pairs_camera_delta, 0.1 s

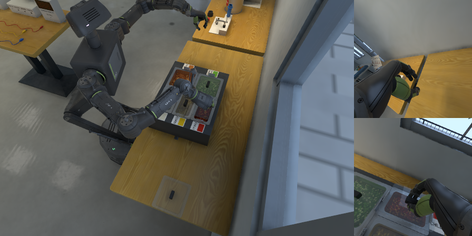R 154 -77 1097, 14 26 96, 93 30 -22, 11, tips 15 34 124, 24 60 125, 6 61 124, -10 43 56, -22 42 51. L 163 -599 1341, 28 55 78, -91 41 4, 24, tips 15 -27 124, 24 -67 125, 6 -67 125, -10 -41 66, -21 -39 60. Base. Camera 1065, -1 -54 -84

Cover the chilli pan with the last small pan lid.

R: position x=-3 y=+8 z=+13 rotation rx=+1.2 ry=+0.3 rz=-0.7 grip=-11 thumb thumb_x=+2 thumb_y=+14 thumb_z=-5 index index_x=-1 index_y=-8 index_z=-3 middle middle_x=-1 middle_y=-6 middle_z=-2 ring ring_x=+0 ring_y=-1 ring_z=+0 little little_x=+0 little_y=+0 little_z=+0 | L: position x=+0 y=+0 z=+0 grip=-1 thumb thumb_x=+0 thumb_y=+0 thumb_z=+0 index index_x=+0 index_y=+1 index_z=+0 middle middle_x=+0 middle_y=+1 middle_z=+0 ring ring_x=+0 ring_y=+0 ring_z=+0 little little_x=+0 little_y=+0 little_z=+0 | base forward=+0 left=+0 turn_left=+0.0
